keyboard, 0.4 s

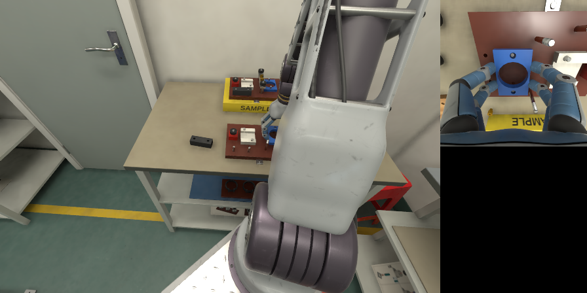R 212 495 517, 0 100 1, -100 0 5, 55, tips 18 -36 146, 18 35 146, -18 34 146, -18 -37 146. Base. Camera 543, 0 74 67, 100 0 0

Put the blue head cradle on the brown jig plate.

> f10 x15
